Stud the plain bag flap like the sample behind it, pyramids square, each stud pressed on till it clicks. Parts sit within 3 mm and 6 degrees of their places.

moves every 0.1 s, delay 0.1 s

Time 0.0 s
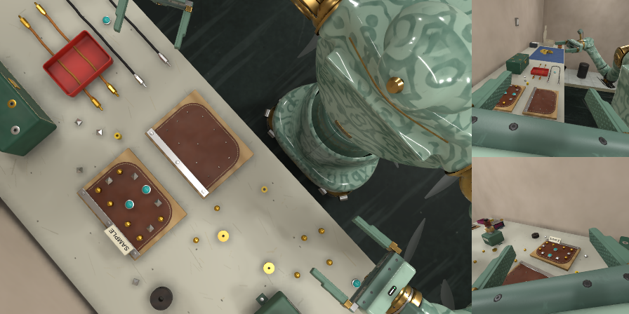C584 R454706330474506404404486525110e516752406 L542694232426507567567513573110e639736194

hold
R501499500 L501499500
R501494501e501493502 L501494501e502492500
R501487501e501485504 L501487501e503484501
R501482501e502479505 L502481502e503478503
R501478501e501476505 L502478501e503475503
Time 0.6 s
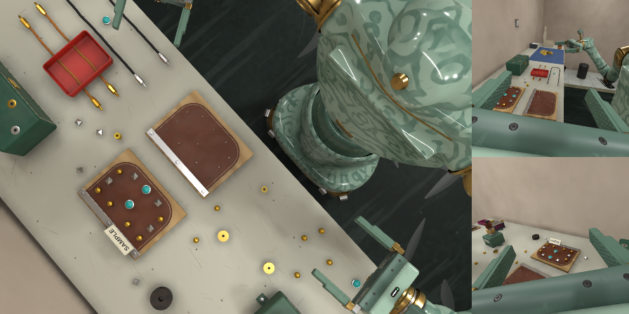C584 R454701330474506404404486524110e516747407 L542689232426507567567513573110e639730195

R501474501500500500500e499473506 L500474500e501472501
R501474501e498474505 L500475500e500473501
R500476500e499475504 L500476501e501475502
R500478500e500476504 L501478500499500501500e501476503
R500479500e501476504 L500479500e502477503
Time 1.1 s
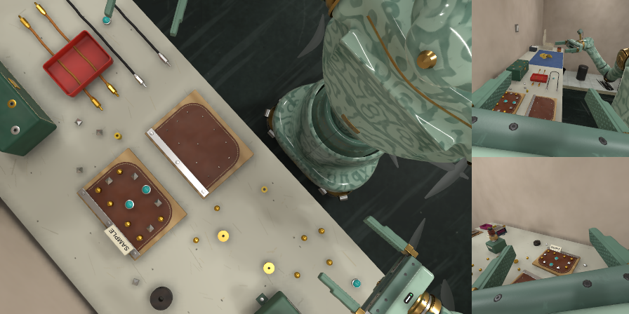C584 R454688330474506404404486524110e516733410 L542675232426507567567514573110e640716196

R500479500e501477503 L500480500500500500500e502477503
R500479500e501476503 L500479500e502476503
R500478500e501476504 L500478500e501476502
R500480500e501477503 L500480500e501477502
R500480500e501477503 L500479500e501477502
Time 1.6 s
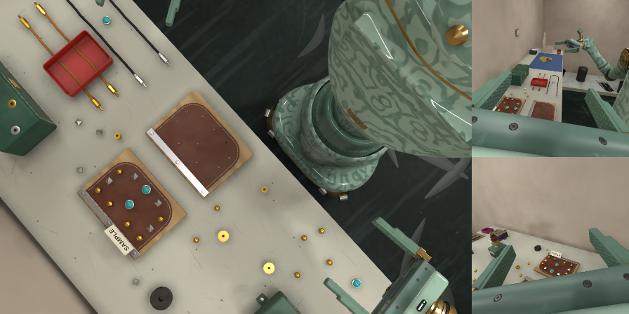C584 R454676330474506404404486525110e516720411 L542664232426507567567514573110e640703197

R500479500e501477503 L500479500e501477502
R500479500e501476503 L500479500e501477502
R500481500e502477503 L500480500e502477502
R500481500e501477503 L500480499e502477502
R500482500e502478503 L500482499e502479502
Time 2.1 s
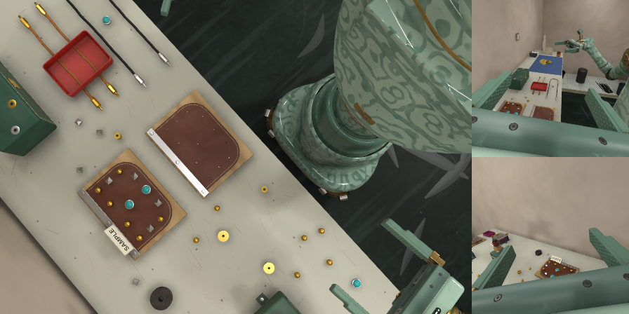C584 R454665330475506403404486524110e516707413 L542653232426507567567514573110e641691198

R500486500e504480502 L500487500e503481504
R500492500e503487501 L500493500501500499500e503487503
Re501495501
R500501500
L499500499
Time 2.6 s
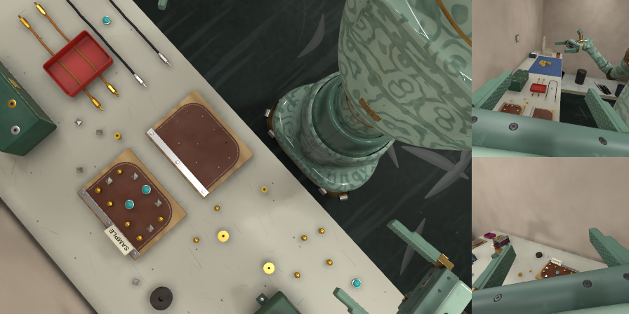C584 R454661330474506404404486525110e517702413 L542649232426507567567512573110e642686199

hold
hold
B501499502
B506494508
B514487518
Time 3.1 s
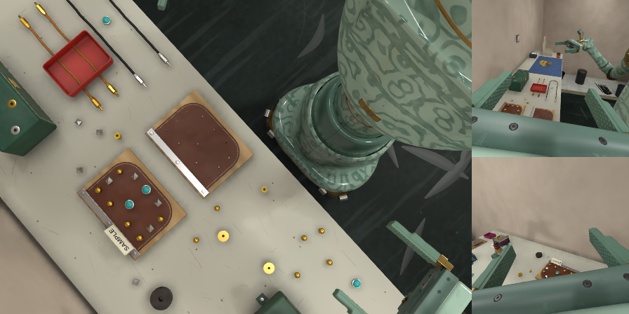C584 R453661329475506403404486524110e515702413 L542649231425507566567513574110e642686200

B521480527
B526476534
B527475536
B526476534
B521480527
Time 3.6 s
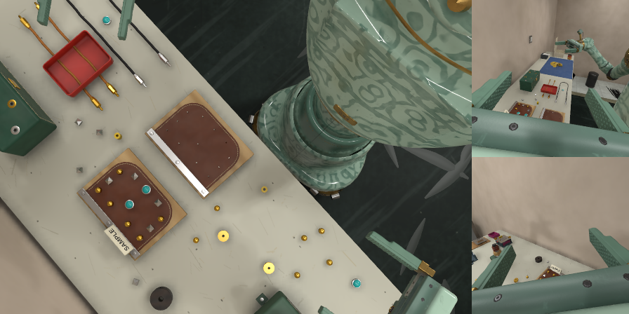C584 R435661312487506401402486512110e487702403 L534649226418508557558512581110e638686206

B514487518
B506494508
hold
hold
L501500501
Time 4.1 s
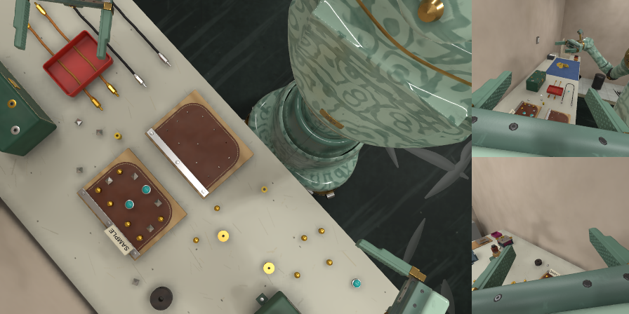C584 R431661307490506401401486509110e480702400 L533649224416507554555513583110e637686207

hold
hold
hold
hold
L500501500
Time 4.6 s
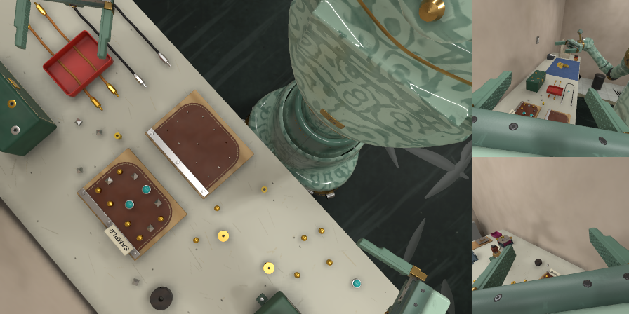C584 R431661307490506401401486509110e480702400 L533649224416507554555513583110e637686207

L497505499501499500500
L493512498502498499500e505498501
L490520497504496498500e510494501
L487529494505493497500e513493502
L486540492507491496500e515493503
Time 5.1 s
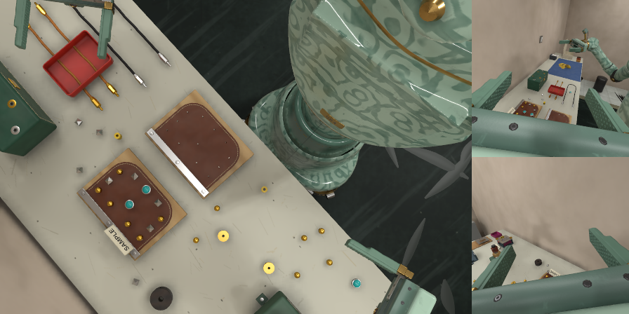C584 R431661307490506401401486509110e480702400 L528657223414507550550507586110e640684208

L487550488508488494500e517491504
L492561484509485492500e521490506
L499571481508481491500e523488507
L510580479508478489500e524486508
L522586477507476486500e525484509
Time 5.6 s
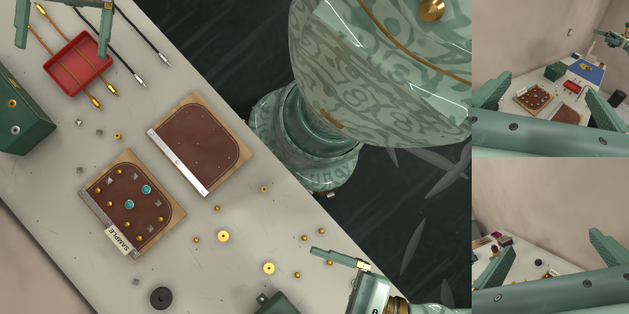C584 R431661307490506401401486509110e480702400 L526690214404514524523487597110e650679211

L536589475505474484500e524482510
L550589476502474482500e523481510
L563585480500474480500
L571576485499476480500
L574565488498479480500
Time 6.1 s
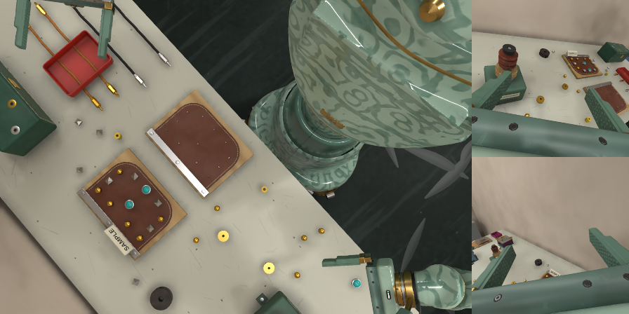C584 R431661307490506401401486509110e480702400 L553734204412544482472484595110e662671217

L571553493497482481500
L562539497497486483500
L549527499497489487500
L532516500498493492500
L516508500499497496500
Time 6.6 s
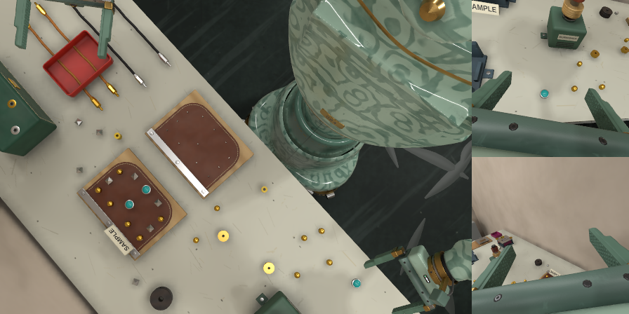C584 R431661307490506401401486509110e480702400 L582753202433563461449499586110e668665221

hold
hold
hold
L499500500500500500500
hold
R500501499
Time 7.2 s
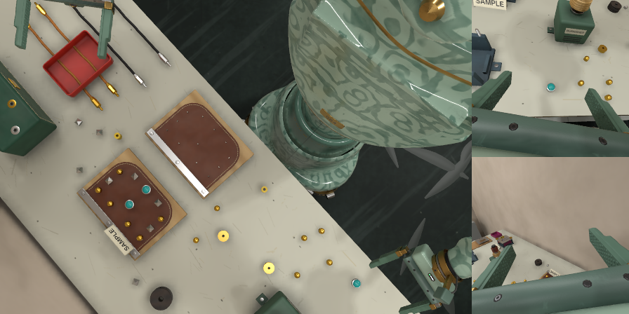C584 R431661307490506401401486509110e480702400 L583753202435564460448500585110e668665221

R501500496498499499500
R502499492495498499500
R502498487493497498500e498504494
R503497483491497497500e497503493
R503496479489497496500e496506490
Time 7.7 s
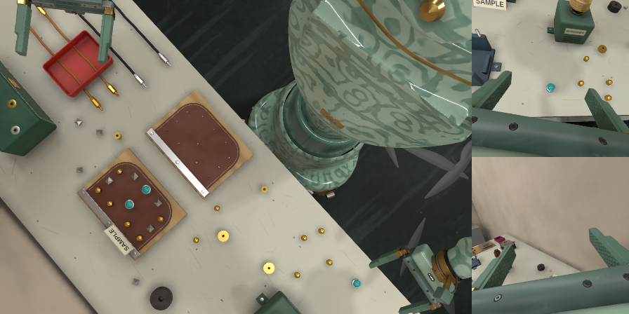C584 R431660304493500400401488507110e479703398 L583753202434564460448500585110e668665221

R504496476488497494500e495509486
R504496472486496493500e494509484
R504496469485496491500e494509482
R503497466485497489500e494509479
R503499464485498487500e494509477
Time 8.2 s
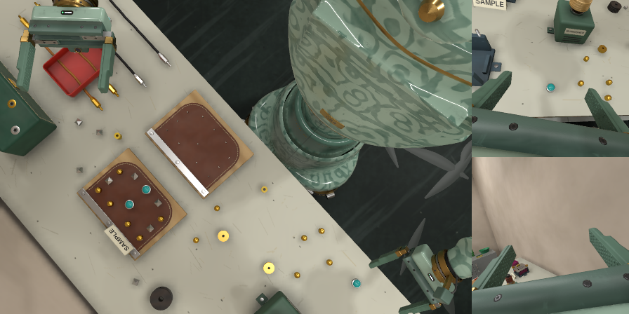C584 R433658288498475403400503501110e475708388 L583753202435564460448500585110e668665221

R503503460487499486500e493509475
R504508457489500484500e492509474
R505513453492501482500e492507472
R507520450496502481500e492505472
R512527447500502481500e491503471
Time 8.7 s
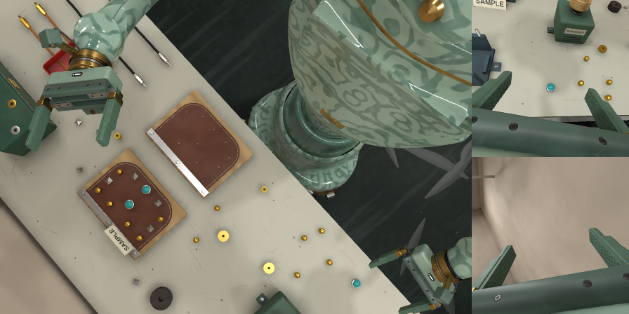C584 R435661265489458410405531497110e471712373 L583753202435564460448500585110e668665221

R517536446505502481500e491501471
R523544446510502482500e490499471
R528552447514502485500e490496471
R534558452518501488500e490494471
R538563459522501491500e490492472
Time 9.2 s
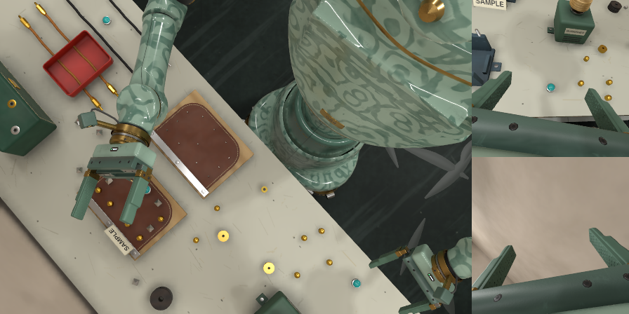C584 R446682236475476406419558507110e467712357 L583753202435564460448500585110e668665221

R541568467525500494500e489491473
R541568477527499498500e489490474
R538568487528499502500e490489476
R534566496528499505500e491488478
R529562504527498507500e492488479
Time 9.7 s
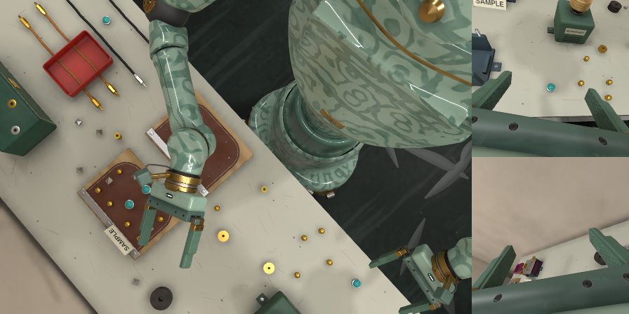C584 R466717223473521406422552534110e463708344 L583753202435564460448500585110e668665221

R523557511526498509500e493488481
R516551516524498510500e494489483
R510543518522498510500e495489485
R506537518519498510500e495491487
R502529517516498509500e496492489
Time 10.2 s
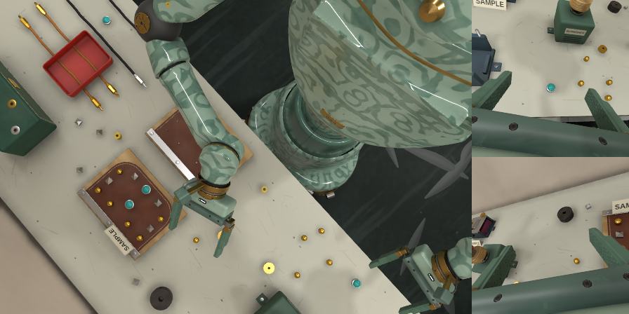C584 R475744229469554422414520548110e460702335 L583753202434564460448500585110e668665221

R500523516513499508500e497493492
R499516513510499506500e498494493
R499511509507499504500e499496495
R499506504
R500502501501500501500
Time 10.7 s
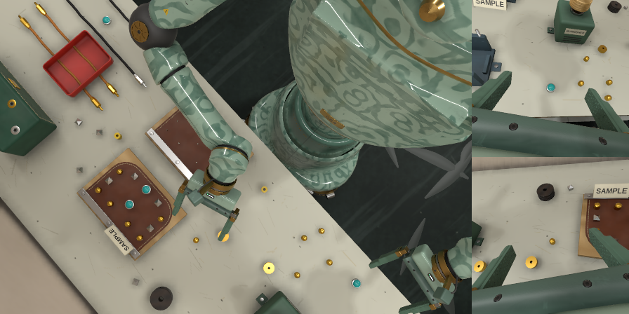C584 R475753236464564432412500548110e459700333 L583753202434564460448500585110e668665221

hold
hold
hold
R498517494500500500460 L495518501500500500460
R497533487500500499460 L490534501500500500460
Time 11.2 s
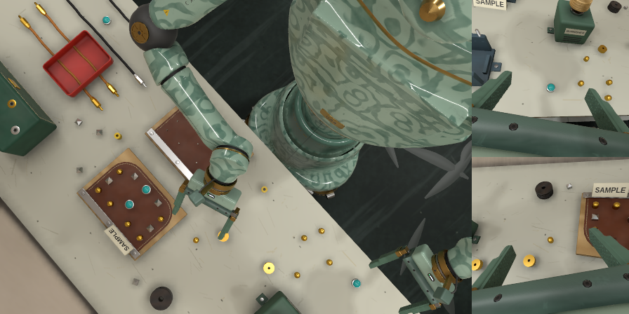C584 R475755235463564433412500548099e460701332 L583756202434564460448500585105e667667220

R497538485500500499460 L489539501500500500460
R497532487500500500460 L491533501500500500464
R499519494 L496520502
R500507499 L499507501
hold
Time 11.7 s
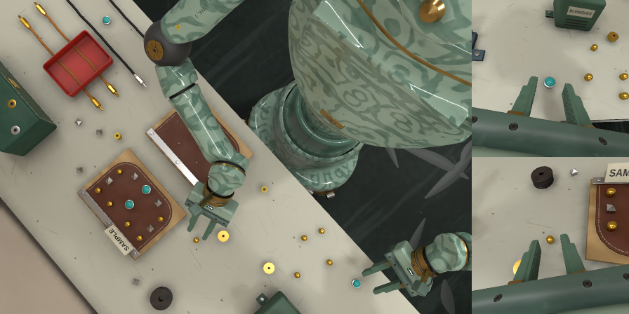C584 R474768230463564433412500548031e465705327 L579769203434564460448500586038e662679220

hold
hold
hold
R498509491
R495517483
R495519484
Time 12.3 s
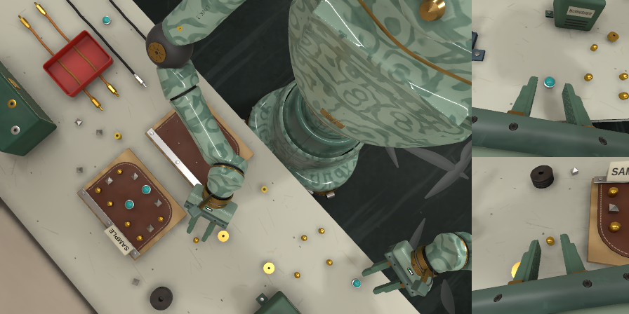C584 R473772226463564433412500548031e467705323 L579769203434564460448500586038e662679220

R497515491
R499511497
R499506499
R499503499
hold
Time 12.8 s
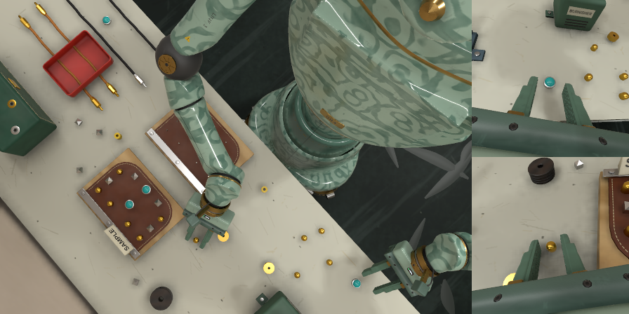C584 R471777223463564433412500548031e470707320 L579769202434564460448500586038e662679220

hold
R501501501500500500470
hold
R500501500
hold
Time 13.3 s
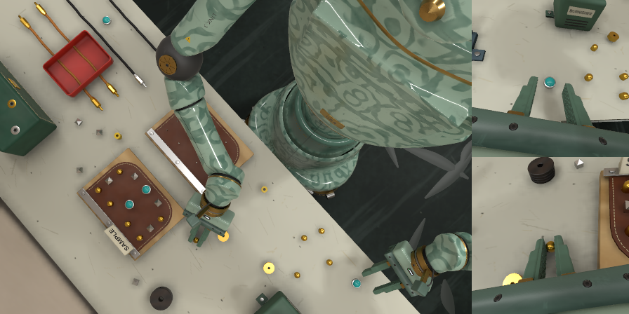C584 R471777223463564433412500548014e471707320 L579769202434564460448500586038e662679220

R500499500
R500493500
R500486502
R499477509
R497471519500502500500
R495476534500503500500
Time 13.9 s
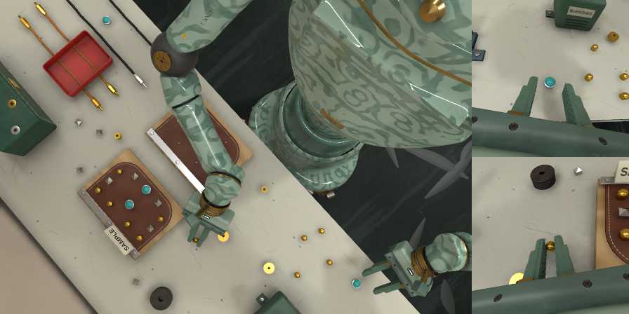C584 R471769226463564433412500548014e465704325 L579769202434564460448500586038e662679220

R494485547500504500500
R494494554500504500500
R494499555500504500500e487496544
R493501556500504500500e489494544
R493501556500505500500e492493544
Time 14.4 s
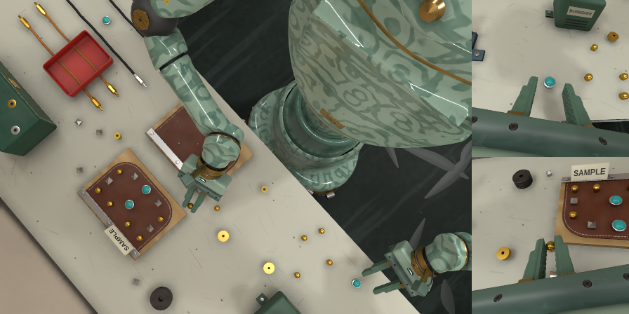C584 R468763251459564436416500554014e457702348 L579769202434564460448500586038e662679220

R494501556500505500500
R494502556500504500500
R493503555500504500500
R494504551500504500500
R495507542500503501500
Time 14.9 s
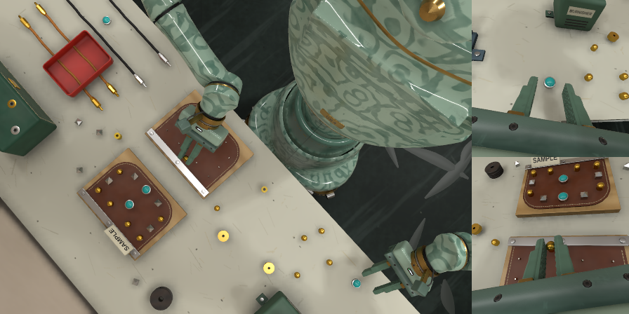C584 R465764280454565439420501560014e455696370 L579769202434564460448500586038e662679220

R497510532500502501500
R499508518
R499504506500501500500
hold
hold
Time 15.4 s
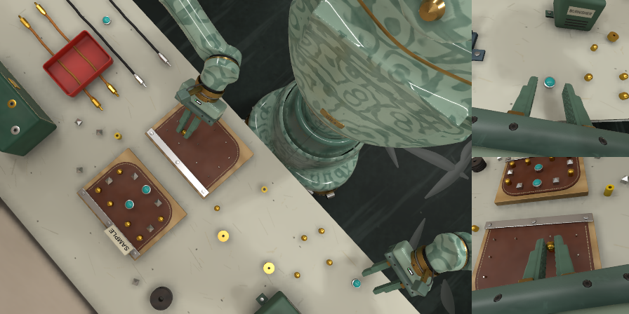C584 R464766291452564440422500562014e456694376 L579769202434564460448500586038e662679220

hold
R496504494 L492510496
R492507489 L485518493500499499500
R491509487 L485520493
R492508488 L491516495
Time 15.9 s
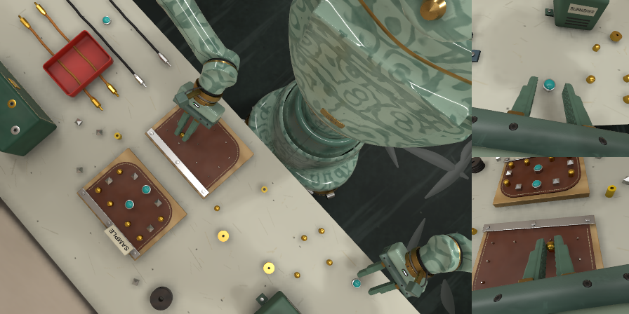C584 R462768288452564440422500563014e456695373 L575774201435565460448500585038e658685219

R495507492 L496510498
R498506497 L499507499
R500505499 L500506500
R500505500 L500505500
R500505500
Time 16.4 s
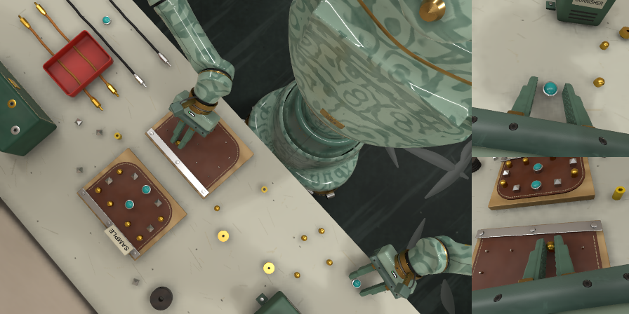C584 R460771285452564440422500563014e456697371 L573778199435565460448500585038e656688220

R501505501
R500504500 L500502500500500500500
hold
hold
R500502500500500500510
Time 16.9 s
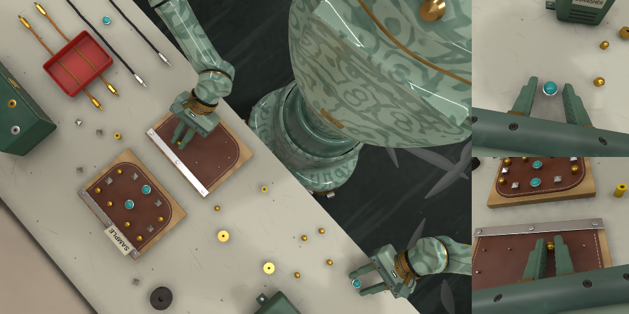C584 R460772285452564440422500563014e457697371 L573778199435564460448500585038e656688220

R500502500500500500507
hold
hold
R500499500
R500493500
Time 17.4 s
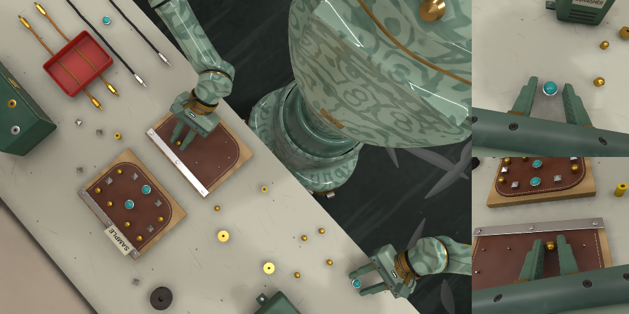C584 R460773285452564440422500563021e457697371 L573778199435564460448500585038e656688220

R500488501
R500489500
R500494500
hold
hold
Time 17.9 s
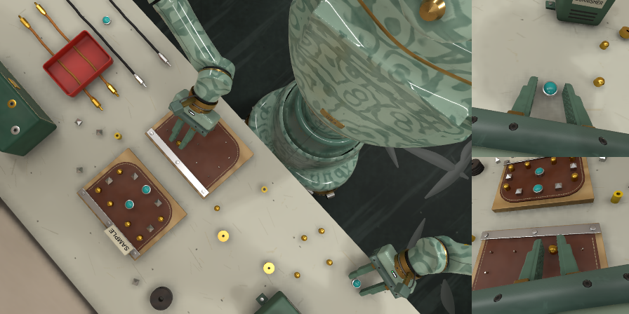C584 R460768285452564440422500563021e456695372 L573778199435564460448500585038e656688220

R500501500500500500486
hold
hold
hold
hold
R500505500e499500496 L500501500
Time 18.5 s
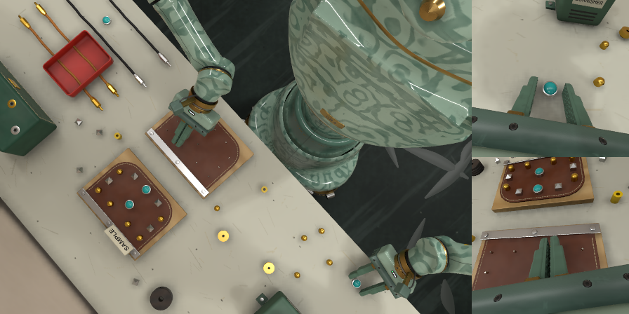C584 R460768285452564440422500563003e456695372 L573778199435564460448500585038e656688220

R500510500 L500499500500500500462
R500511500
R501513501
R500515500
hold
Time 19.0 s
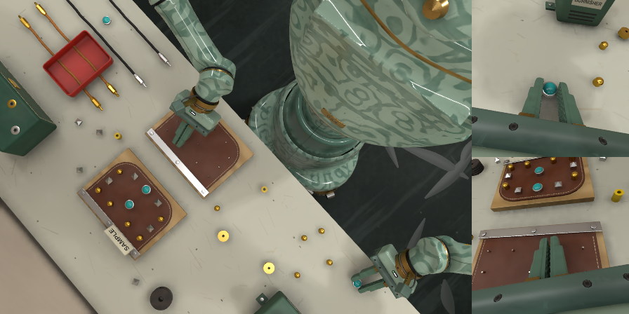C584 R460770285451562439422500563003e456696371 L573778200435564460448500585022e656688220

R500510500
R500504500 L499500499
R500497500 L499494500
R499490499 L499486501
R490481497501503499500 L495476507500502500500
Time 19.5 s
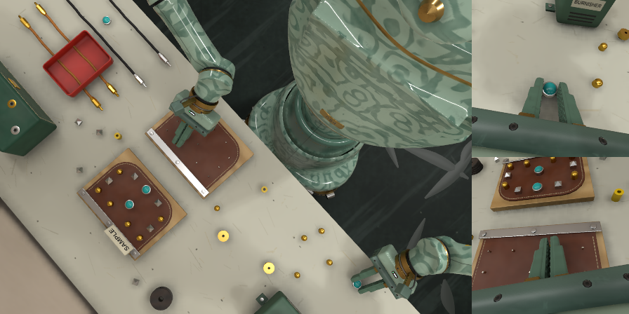C584 R460768285452564440422500563003e455695371 L573775200435565460447500585022e657686219

R479479495501507499506 L487470515500504500500
R466486491501511498500 L477476526500506500500
R455495489501515498508 L468486535500508500500
R452500488501517498500 L463494540500509500500
R452501488502518498509 L463499542500509500500
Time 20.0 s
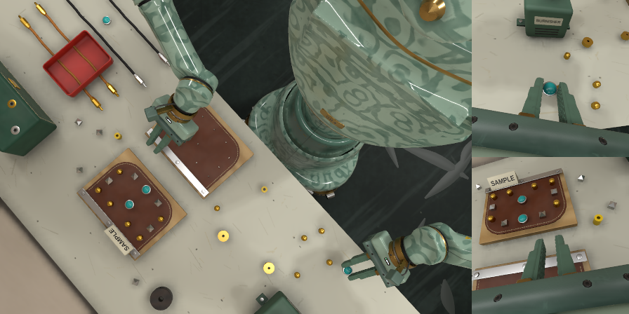C584 R441762281442566452437501578016e452692368 L561765214431565467458500591022e655686217

R452501488502518498500 L464501543500509500500e474523496
R452501488502517498505 L464501543500509500500
R452502488501517498500e497500473 L463501542500509500500
R453502489501517498500 L464501542501509500500
R455506490501517498500 L464501542501509500500
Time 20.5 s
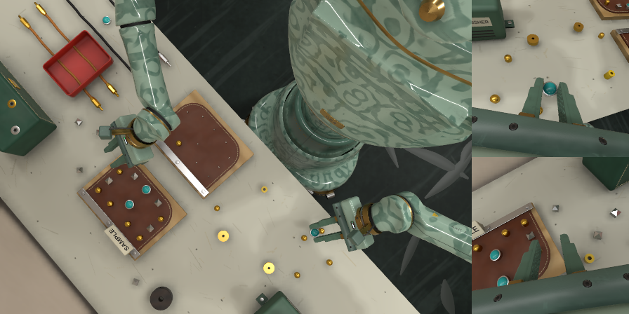C584 R416762274434570474465501594030e451693354 L541765236427565479473500596022e640699217

R458510490502516498500 L464501542500509500500
R467515492501513499500 L464501543500509500500
R477516494501509500500 L465500542501509500500
R488511497 L465500542501509500500
R496504499500501500500 L465500543500509500500
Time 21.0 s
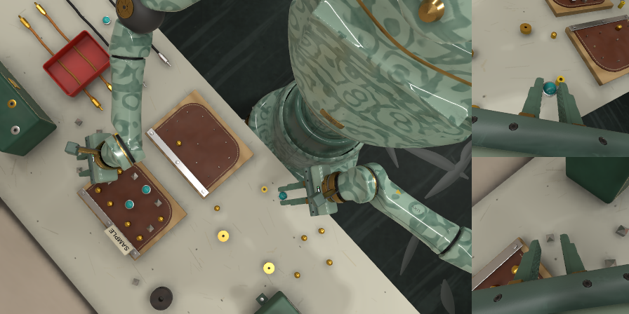C584 R400768271431572489485500599030e454696339 L522764259424565492489500599022e620710221

L465501543500509500500
L465501542500509500500
L465501542500509500500
L465500542500509500500
L466501541500509500500
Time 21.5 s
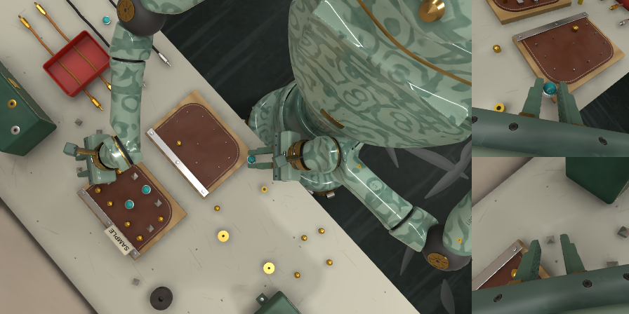C584 R400768271432572489485500599030e454696339 L504765281424564504505500600022e597717230

L468503539500509500500
L474506532500506500500
L481509523501503500500
L491507512
hold
